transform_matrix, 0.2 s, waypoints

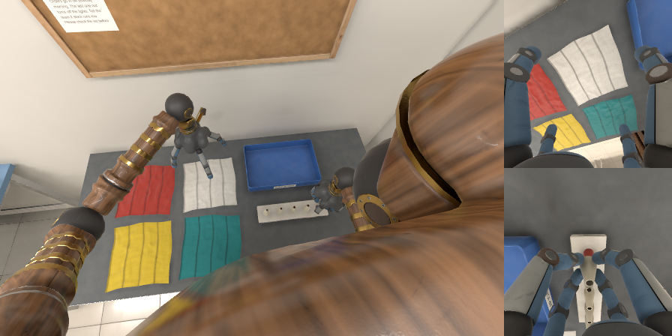R 197 -442 902, 0 0 -100, -39 92 0, 26, tips 0 -23 178, 24 0 179, 0 23 179, -21 0 179. L 586 -45 1066, 0 0 -100, 0 -100 0, 195, tips 0 110 179, 110 0 179, 0 -110 179, -110 0 179. Base. Head -28 64. Camera 89 -30 1860, 39 -20 -90, -46 -89 0
right matrix: -0.920 -0.392 0.001 0.197 -0.392 0.920 0.003 -0.442 -0.002 0.002 -1.000 0.902; gripper: 0.026; thumb: 0.000 -0.023 0.178; index: 0.024 0.000 0.179; middle: 0.000 0.023 0.179; ring: -0.021 0.000 0.179
left matrix: 1.000 0.000 -0.003 0.586 0.000 -1.000 0.002 -0.045 -0.003 -0.002 -1.000 1.066; gripper: 0.195; thumb: 0.000 0.110 0.179; index: 0.110 0.000 0.179; middle: 0.000 -0.110 0.179; ring: -0.110 0.000 0.179
base: 0.000 0.000 0.000
head: -0.480 1.119

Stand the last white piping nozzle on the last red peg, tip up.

right matrix: -0.920 -0.392 -0.002 0.197 -0.392 0.920 0.000 -0.441 0.002 0.001 -1.000 0.893; gripper: 0.012; thumb: 0.000 -0.018 0.176; index: 0.013 0.000 0.174; middle: 0.000 0.013 0.174; ring: -0.011 0.000 0.174
left matrix: 1.000 -0.001 -0.002 0.586 -0.001 -1.000 0.002 -0.045 -0.002 -0.002 -1.000 1.067
